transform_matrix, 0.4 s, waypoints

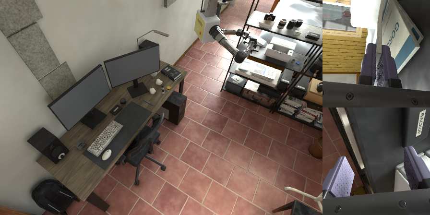R 493 -336 883, 42 23 -88, 59 66 46, 75. L 643 -83 863, 73 -67 -14, -10 9 -99, 7. Base. Camera -1015 -1975 2317, 13 58 -80, 97 -23 -1
right matrix: -0.689 0.591 0.419 0.493 0.711 0.664 0.232 -0.336 -0.141 0.458 -0.878 0.883; gripper: 0.075
left matrix: -0.673 -0.105 0.732 0.643 -0.739 0.090 -0.667 -0.083 0.004 -0.990 -0.138 0.863; gripper: 0.007
base: 0.000 0.000 0.000

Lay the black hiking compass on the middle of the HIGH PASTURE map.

right matrix: -0.424 0.819 0.387 0.492 0.895 0.314 0.317 -0.377 0.138 0.480 -0.866 0.846
left matrix: -0.702 -0.089 0.706 0.603 -0.712 0.085 -0.697 -0.065 0.002 -0.992 -0.123 0.884; gripper: 0.000
